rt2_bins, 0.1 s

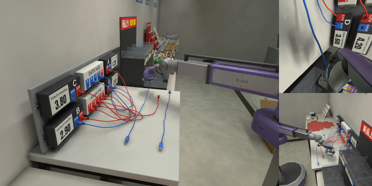R 440 -703 937, -28 -75 -60, 96 -25 -15, 0, tips 18 35 104, 19 60 104, 7 32 70, -8 28 64, -17 31 56. Base. Camera 763 487 1354, -19 -90 -39, -98 20 2

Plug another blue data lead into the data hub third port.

0 134 133 145 128 128 141 255 128 129 128 129 127 127 128 128 128 128 128 128 128 128 128 128 128 128
